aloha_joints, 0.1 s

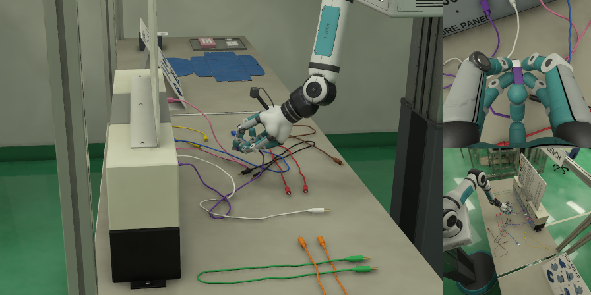R joints -49 77 84 -92 45 -61, 576 329 101, 70 -27 -66, -71 -35 -61, 24, tips 0 -25 147, 23 -8 147, 10 10 147, 13 -17 93, -9 -7 144. Torso joints 970. Base. Camera 843 1965 716, -12 -93 -35, -99 12 0
[-0.862, 1.345, 1.468, -1.606, 0.789, -1.061, 0.15, 0.000, -0.025, 0.147, 0.023, -0.008, 0.147, 0.010, 0.010, 0.147, 0.013, -0.017, 0.093, -0.009, -0.007, 0.144, 0.970, 0.000, 0.000, 0.000]

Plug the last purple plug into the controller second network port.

[-0.822, 1.270, 1.581, -1.608, 0.809, -1.015, 0.06, 0.000, -0.025, 0.147, 0.023, -0.007, 0.147, 0.000, 0.001, 0.139, 0.013, -0.017, 0.094, 0.003, 0.001, 0.135, 0.970, 0.000, 0.000, 0.000]
